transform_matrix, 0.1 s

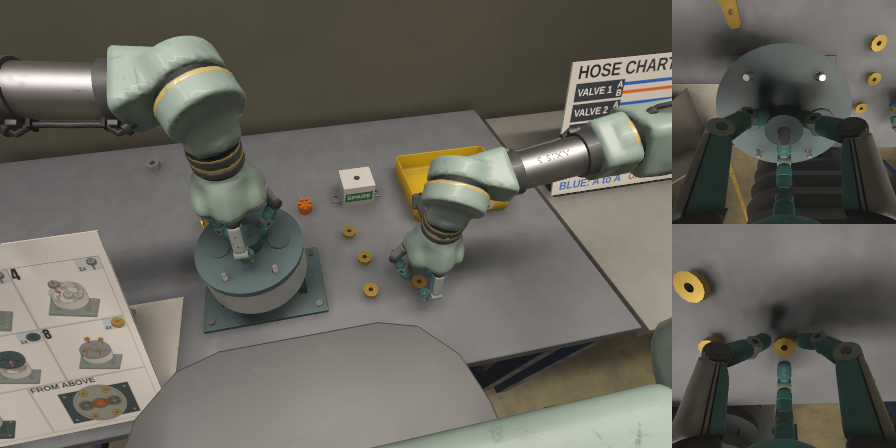R 358 -221 30, 0 0 -100, -53 -85 0, 35, tips 0 -25 147, 22 13 147, -22 13 147. L 405 64 166, 0 0 -100, 50 -87 0, 33, tips 0 25 145, 22 -12 146, -21 -12 146. Camera 100 -15 570, 60 -11 -79, -18 -98 0
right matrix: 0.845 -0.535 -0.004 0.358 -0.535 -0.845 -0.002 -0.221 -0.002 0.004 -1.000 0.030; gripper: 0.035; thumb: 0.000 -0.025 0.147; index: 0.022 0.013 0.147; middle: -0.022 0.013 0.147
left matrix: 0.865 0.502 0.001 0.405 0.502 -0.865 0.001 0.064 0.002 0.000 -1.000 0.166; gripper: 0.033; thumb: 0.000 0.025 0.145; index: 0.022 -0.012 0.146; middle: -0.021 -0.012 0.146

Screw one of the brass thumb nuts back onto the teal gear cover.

right matrix: 0.845 -0.535 -0.003 0.358 -0.535 -0.845 -0.002 -0.222 -0.001 0.003 -1.000 0.018; index: 0.023 0.013 0.147
left matrix: 0.865 0.501 0.001 0.404 0.501 -0.865 0.000 0.064 0.001 0.001 -1.000 0.166; gripper: 0.018; thumb: 0.002 -0.003 0.130; index: -0.013 0.011 0.118; middle: 0.008 0.004 0.128
